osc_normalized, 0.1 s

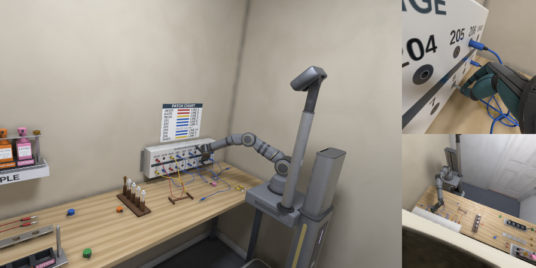R 668 80 110, 53 2 -85, 5 -100 0, 0, tips 15 32 103, 14 45 103, 6 36 58. Base. Camera -495 1247 777, 70 -67 -26, -67 -74 11

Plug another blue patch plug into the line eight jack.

[0.000, 0.000, 0.000, 0.000, 0.000, 0.000, 1.00, 0.000, -0.007, 0.000, 0.000, 0.006, 0.001, 0.000, 0.000, 0.000, 0.000, 0.000, 0.000]
